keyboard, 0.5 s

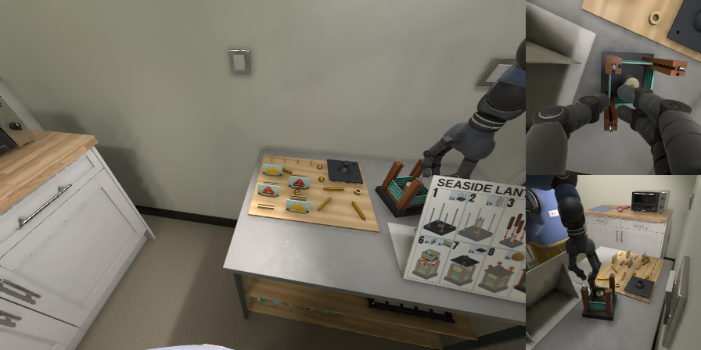R 533 430 466, -1 100 8, -13 -8 99, 8, tips 0 -16 177, 15 15 179, -15 14 178. Base. Camera 612, 0 68 74, 100 1 0

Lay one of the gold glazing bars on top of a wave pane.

> a90 r32 w8 k2 q11 l1 x1
